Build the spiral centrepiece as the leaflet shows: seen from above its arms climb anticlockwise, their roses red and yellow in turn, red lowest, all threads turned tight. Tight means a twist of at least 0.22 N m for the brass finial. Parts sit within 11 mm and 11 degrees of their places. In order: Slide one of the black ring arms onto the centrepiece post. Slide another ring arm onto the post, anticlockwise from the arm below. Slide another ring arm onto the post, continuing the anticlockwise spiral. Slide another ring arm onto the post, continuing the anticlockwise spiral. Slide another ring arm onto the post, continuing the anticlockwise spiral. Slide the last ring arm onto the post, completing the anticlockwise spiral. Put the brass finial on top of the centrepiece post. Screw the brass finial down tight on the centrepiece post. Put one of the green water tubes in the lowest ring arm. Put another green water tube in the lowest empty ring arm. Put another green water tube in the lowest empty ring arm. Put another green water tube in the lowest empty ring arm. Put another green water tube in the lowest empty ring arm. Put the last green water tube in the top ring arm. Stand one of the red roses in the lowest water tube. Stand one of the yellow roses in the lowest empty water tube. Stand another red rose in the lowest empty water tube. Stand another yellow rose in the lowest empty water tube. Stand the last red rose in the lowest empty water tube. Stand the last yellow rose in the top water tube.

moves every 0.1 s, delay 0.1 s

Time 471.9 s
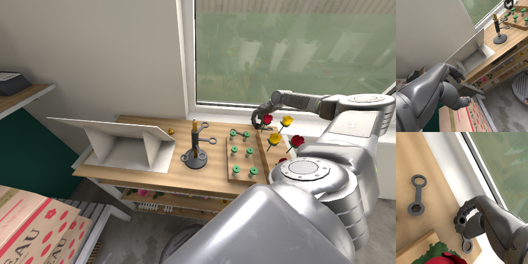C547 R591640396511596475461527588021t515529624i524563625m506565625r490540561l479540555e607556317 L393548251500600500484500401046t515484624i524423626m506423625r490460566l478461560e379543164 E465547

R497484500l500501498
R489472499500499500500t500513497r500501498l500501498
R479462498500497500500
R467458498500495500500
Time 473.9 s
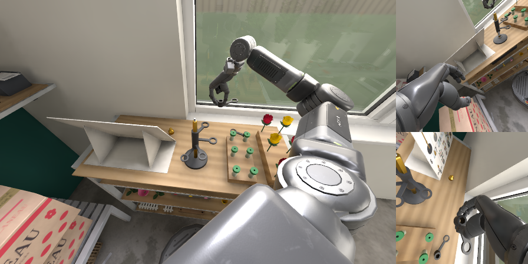C547 R525587379525596489412528539019t515529624i524562625m506566626r490543556l478542551e592558332 L393548251500600500484500401046t515484624i524423626m506423625r490460566l478461560e380543164 E465547

R482484480500480500500
R483484479500480500500
R484485479499480500500
R486486479499480500500
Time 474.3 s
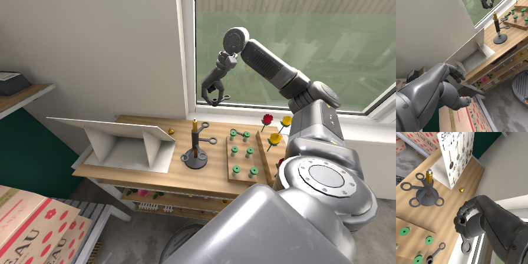C547 R517581371528596497405528513019t515529624i524562625m506566626r490543556l478542551e587558335 L393548251500600500484500401046t515484624i524423626m506423625r490460566l478461560e380543164 E465547

R487486480500480500500
R487486479500480500500
R487487479499480500500
R487487479499480500500
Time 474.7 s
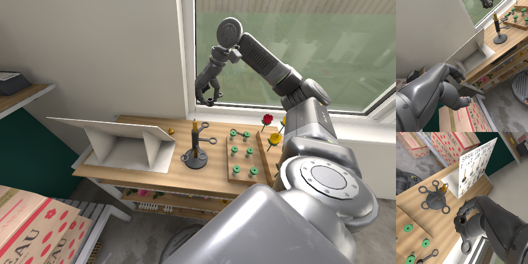C547 R512575363527596505405528485019t515529624i524562625m506566626r490543556l478542551e582558338 L393548251500600500484500401046t515484624i524423626m506423625r490460566l478461560e380543164 E465547

R487488480500481500500t500518494i498492497
R488488479500480500500
R488489479500480500500e487492506
R488490479500480500500e489487505
